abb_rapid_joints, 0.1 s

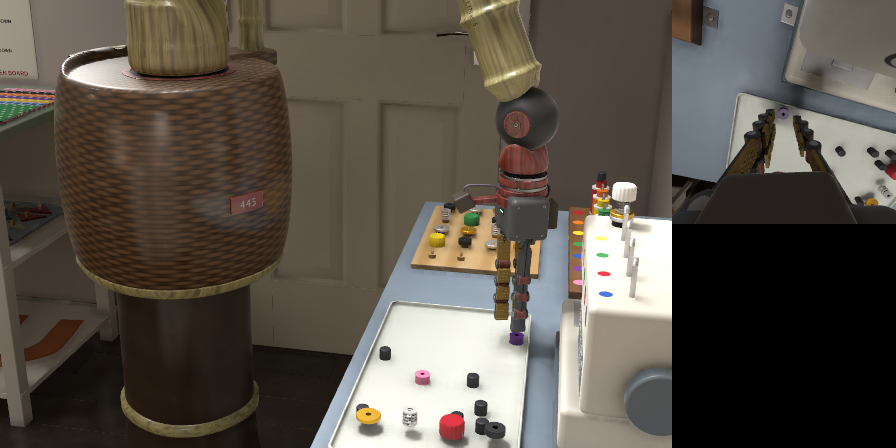R joints -17 42 40 74 0 24 -35, 595 173 53, 0 0 -100, 79 -61 0, 29. Torso joints 363. Base. Camera 1300 -800 608, -70 63 -34, 67 74 -1
MoveAbsJ [-17.0,41.6,40.0,74.0,-0.4,24.0,-35.0], vmax, fine, tool0;
g_MoveTo 29.0;
Set_torso [363.2];
Set_base [0.0,0.0,0.0];

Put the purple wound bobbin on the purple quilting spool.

MoveAbsJ [-17.0,42.2,40.0,73.6,-0.5,23.8,-34.8], vmax, fine, tool0;
Set_base [0.1,0.2,0.0];
